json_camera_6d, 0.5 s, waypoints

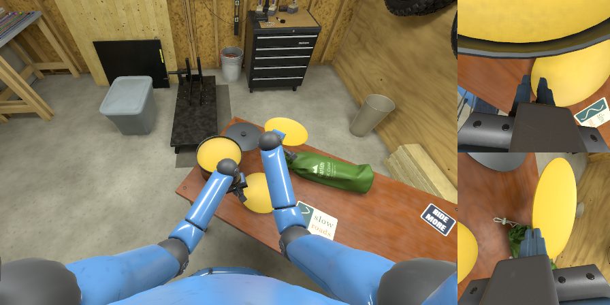R 218 -44 871, 36 -3 93, 39 -90 -19, 2. L 45 176 875, 22 53 82, 95 -32 -5, 15. Base. Head 0 54. Camera 875, 0 -59 -81
{"right": {"position": [0.218, -0.044, 0.871], "rotation": [-0.846, -0.432, 0.311, 0.392, -0.901, -0.185], "gripper": 0.002}, "left": {"position": [0.045, 0.176, 0.875], "rotation": [-0.233, -0.785, 0.574, 0.947, -0.317, -0.050], "gripper": 0.015}, "base": [0.000, 0.000, 0.000], "head": [0.000, 0.942]}

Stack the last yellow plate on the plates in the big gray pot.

{"right": {"position": [0.218, -0.044, 0.870], "rotation": [-0.846, -0.433, 0.311, 0.391, -0.901, -0.189], "gripper": 0.000}, "left": {"position": [0.056, 0.203, 0.917], "rotation": [-0.232, -0.789, 0.568, 0.947, -0.316, -0.051], "gripper": 0.000}, "base": [0.000, 0.000, 0.000], "head": [0.001, 0.942]}
